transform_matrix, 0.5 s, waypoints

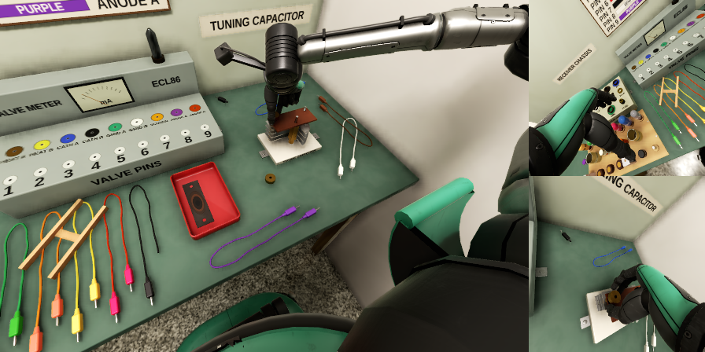R 506 -284 904, 0 0 -100, 75 -67 0, 29, tips 15 25 125, 24 69 126, 6 69 125, -10 40 59, -22 41 53. L 320 378 1071, 0 0 -100, -100 0 0, 96, tips 15 12 123, 21 -106 124, 4 -106 125, -13 -107 122, -28 -104 102. Base. Head -28 47. Camera 134 -37 1261, 49 -32 -81, -46 -89 7
right matrix: 0.667 0.745 0.001 0.506 0.745 -0.667 0.003 -0.284 0.003 -0.001 -1.000 0.904; gripper: 0.029; thumb: 0.015 0.025 0.125; index: 0.024 0.069 0.126; middle: 0.006 0.069 0.125; ring: -0.010 0.040 0.059; little: -0.022 0.041 0.053
left matrix: 0.001 -1.000 -0.001 0.320 -1.000 -0.001 -0.001 0.378 0.001 0.001 -1.000 1.071; gripper: 0.096; thumb: 0.015 0.012 0.123; index: 0.021 -0.106 0.124; middle: 0.004 -0.106 0.125; ring: -0.013 -0.107 0.122; little: -0.028 -0.104 0.102
base: 0.000 0.000 0.000
head: -0.481 0.820

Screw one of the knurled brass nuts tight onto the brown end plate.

right matrix: -0.292 0.956 0.003 0.506 0.956 0.292 0.003 -0.286 0.002 0.003 -1.000 0.904; middle: 0.006 0.068 0.125; ring: -0.010 0.040 0.065; little: -0.022 0.040 0.058
left matrix: 0.001 -1.000 0.000 0.320 -1.000 -0.001 0.000 0.378 0.000 0.000 -1.000 1.071
